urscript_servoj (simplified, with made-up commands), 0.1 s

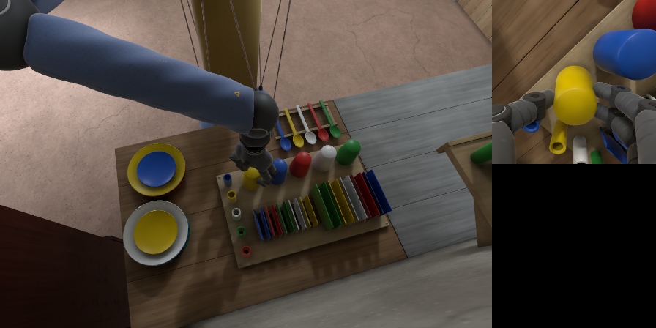R joints 90 35 -119 107 -63 -8 120, 682 -178 92, 1 0 -100, 77 64 1, 47, tips 0 -35 176, 15 33 178, -15 35 178. Torso joints 860. Base. Camera 983 -315 927, -37 14 -92, 33 94 1
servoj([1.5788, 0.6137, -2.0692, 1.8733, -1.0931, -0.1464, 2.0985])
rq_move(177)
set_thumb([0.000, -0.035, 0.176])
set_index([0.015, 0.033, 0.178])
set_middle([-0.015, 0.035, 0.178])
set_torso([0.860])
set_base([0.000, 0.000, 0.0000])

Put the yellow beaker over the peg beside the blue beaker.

servoj([1.5767, 0.6155, -2.0699, 1.8723, -1.0896, -0.1496, 2.0963])
rq_move(200)
set_thumb([0.000, -0.034, 0.176])
set_middle([-0.015, 0.034, 0.178])
set_base([0.000, 0.000, 0.0002])
